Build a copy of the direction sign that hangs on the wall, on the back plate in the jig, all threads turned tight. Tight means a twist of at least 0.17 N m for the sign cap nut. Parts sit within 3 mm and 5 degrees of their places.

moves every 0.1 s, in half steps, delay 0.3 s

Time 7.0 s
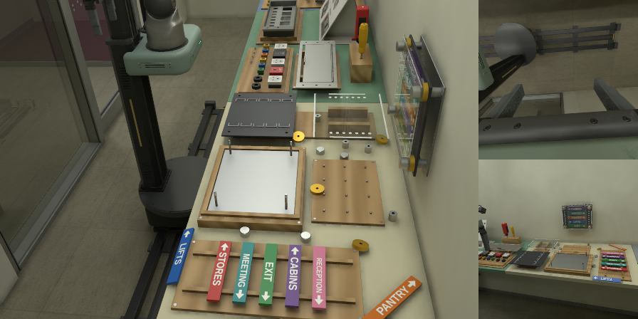C536 R397611583500600500486500401110e416534669

hold
B500498500
B500492500
B500484500
B500476500
B499468500
B499461500
B500455499
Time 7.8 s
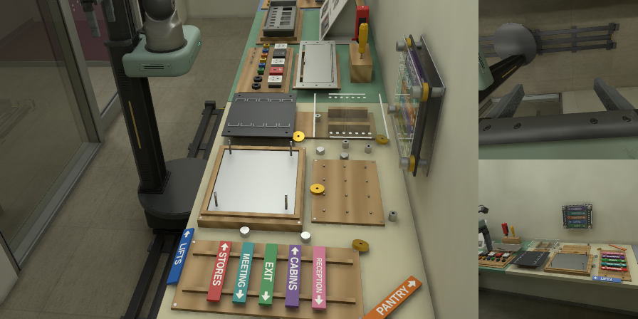C536 R396611578500600500486500401110e416534665

B500449499
B500444500
B499440500
B499437500
B500434499
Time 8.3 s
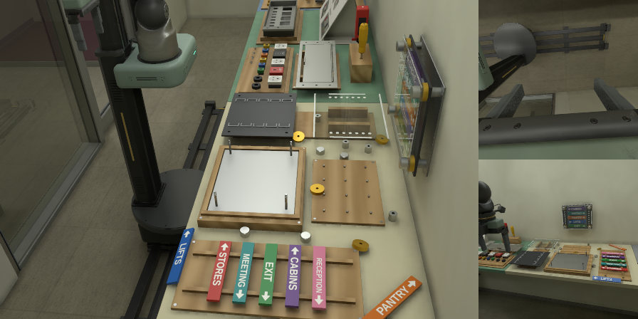C536 R392611554500600500486500401110e412534643

B499432499
B499431500
B500431500
B500433499
B499435499
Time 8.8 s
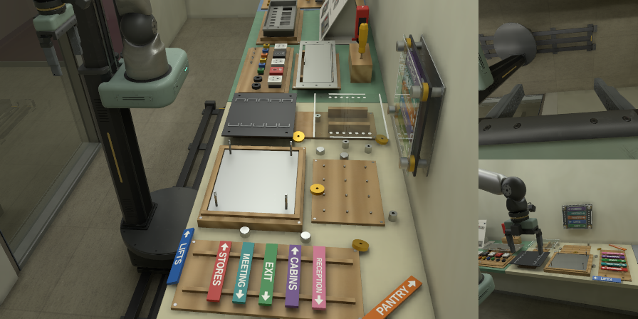C536 R386611517500600500486500401110e407534607

B499437500
B500441500
B500445500
B500451500
B500457499
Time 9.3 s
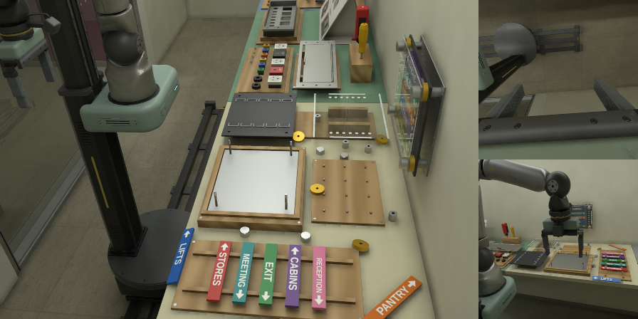C536 R381611481500600500486500401110e401534570

B500463499
B499470500
B499477500
B501485500
B501493500
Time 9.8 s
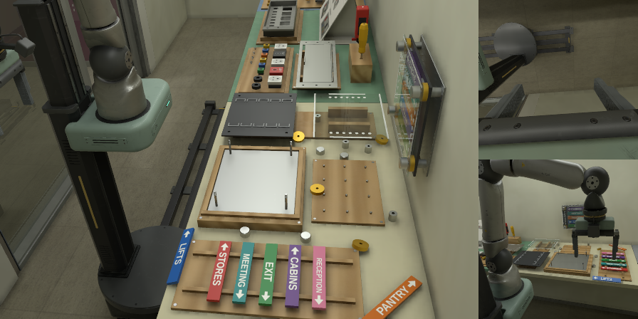C536 R377611458500600500485500401110e397534544

hold
hold
hold
hold
hold
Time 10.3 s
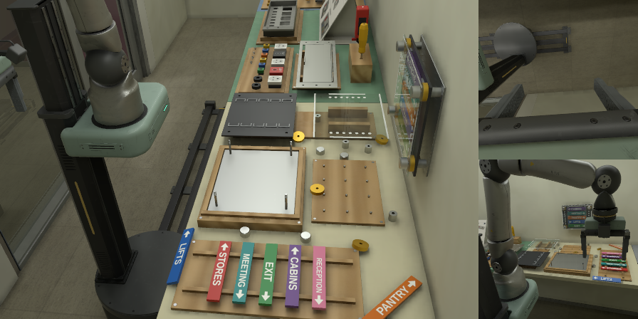C536 R376611451500600500485500401110e396534537

hold
R509502502
R520506508500500500494
R540510515
R556514521500500500494
R575518528
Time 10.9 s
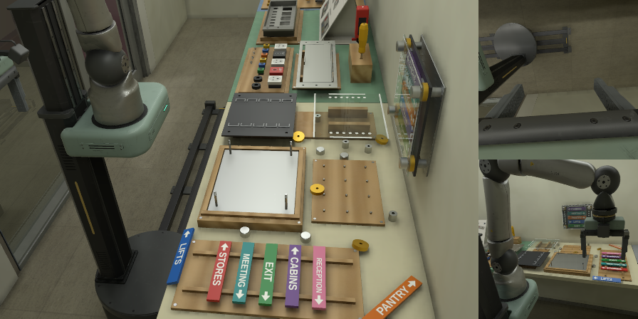C536 R378612452500600500485500401110e396534538

R586522533500500500493
R589522533
R589522533500500500494
R589524533
R591524534501500499493
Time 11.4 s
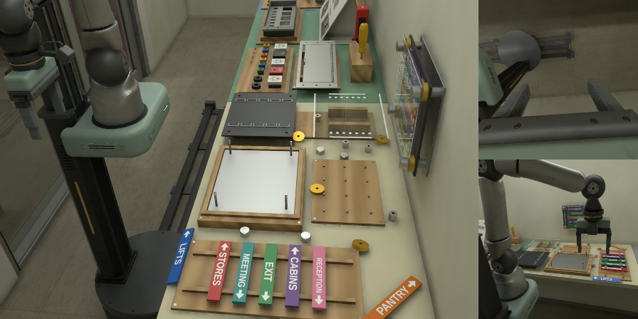C536 R397617459500600500485500401091e399533545

R591522534
R591522534500500500494
R589524533
R589524533501500499494
R591522534
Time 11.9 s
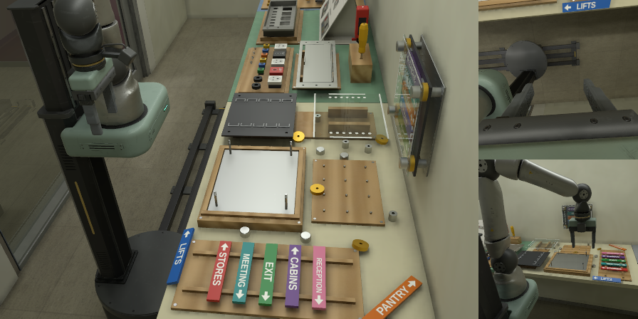C536 R422623468500600500485500401072e401532550

R591522534500500500493
R589524533
R589524533500500497494
R589522533
R591522534500500500493
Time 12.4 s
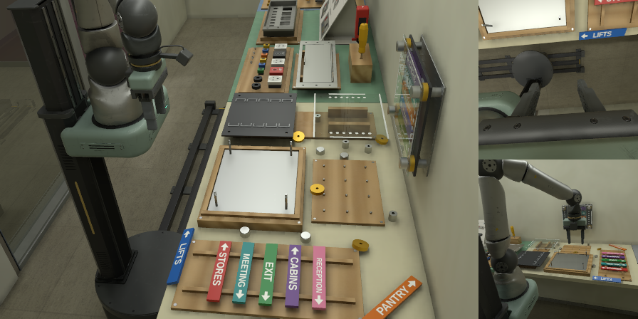C536 R447630477499600500485500401059e404532547

R589524533
R588522531501500499496e528510458
R578520530e525512461
R563516523
R546512518
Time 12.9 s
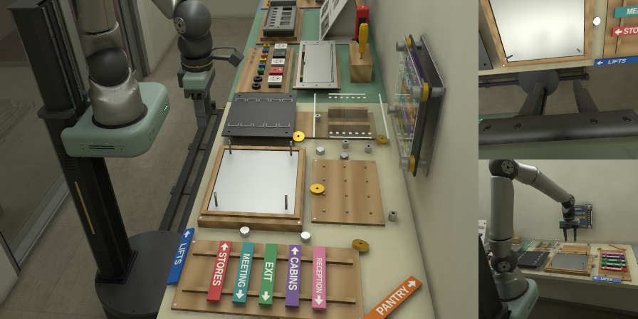C536 R473636487499600500485500401042e411534539

R526508510
R512502505499500499500
hold
hold
hold
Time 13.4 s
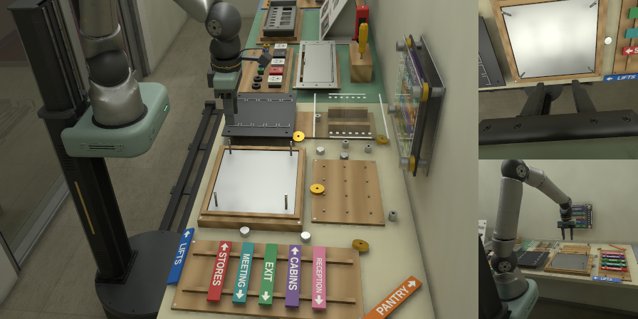C536 R486640492500600500485500401042e417537531

R506504505
R518508513
R532514524
R546520536
R560526550
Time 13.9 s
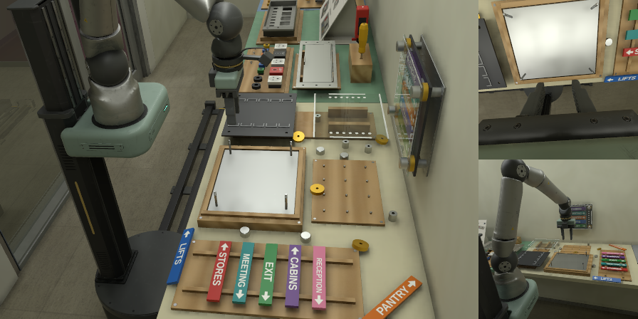C536 R487640493500600500485500401042e418537531

R568530556
R572530558
R574530559
R574532559
R574532559
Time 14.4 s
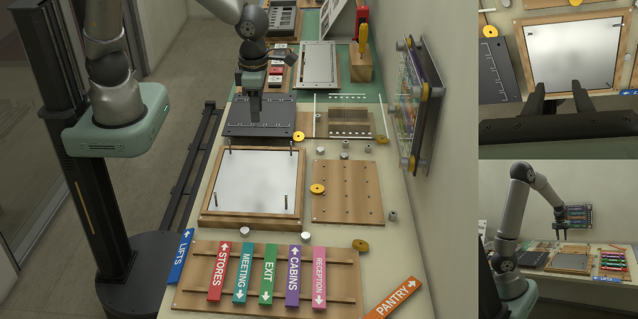C536 R500646503500600500485500401042e427540527

R572530560
R572530560
R574532559
R574532559
R572532560e563546508
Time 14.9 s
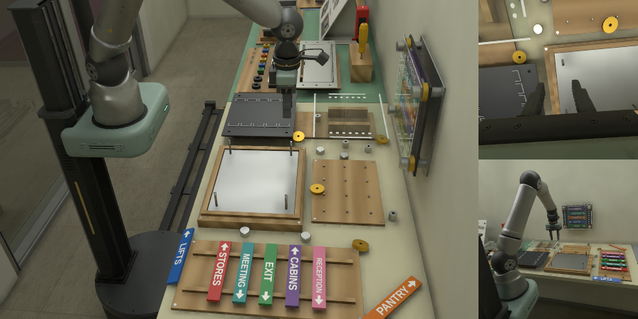C536 R523656522499600500485500401042e444549525

R571532559e563548511
R572532558
R574530559501498499503
R574530559
R571530556
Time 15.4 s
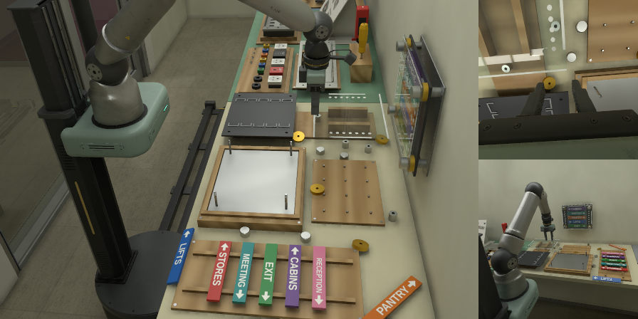C536 R541664536500600500485500401042e463561528

R562528551
R551524542
R535516530
R521510519
R510502507
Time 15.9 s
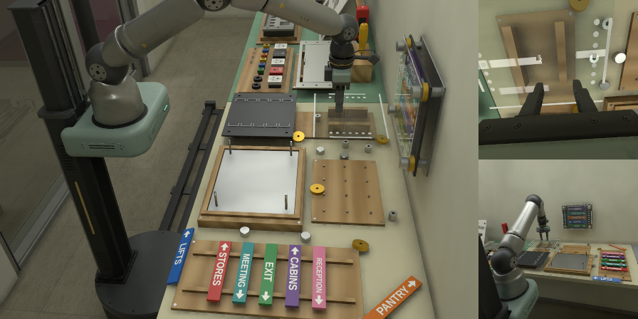C536 R562673553500600500486500401045e479578537

R504500501
hold
hold
hold
R500510500
R500524500
